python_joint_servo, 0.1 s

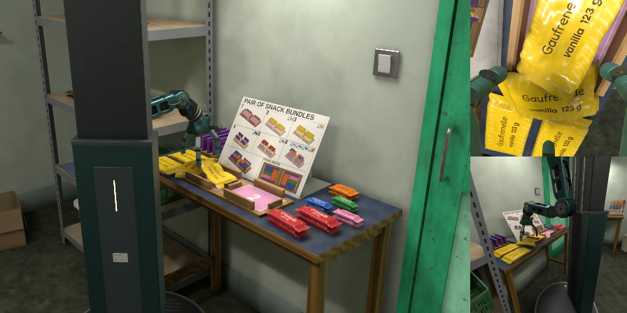R joints 51 -19 119 -8 -56 -166, 245 -220 83, 6 -6 -100, -47 88 -8, 134, tips 0 -65 156, 65 37 152, -76 44 151. Torso joints 777. Base. Camera -1532 -385 730, 94 2 -34, 2 -100 1
arm.servo_j([0.884, -0.329, 2.072, -0.143, -0.979, -2.904])
arm.gripper.move(0.134)
arm.move_thumb(0.000, -0.065, 0.156)
arm.move_index(0.065, 0.037, 0.152)
arm.move_middle(-0.076, 0.044, 0.151)
torso.move(0.777)
base.move(0.000, 0.000, 0.000)

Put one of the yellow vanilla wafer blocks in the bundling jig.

arm.servo_j([0.893, -0.331, 2.064, -0.139, -0.965, -2.902])
arm.move_thumb(0.000, -0.063, 0.156)
arm.move_index(0.065, 0.038, 0.152)
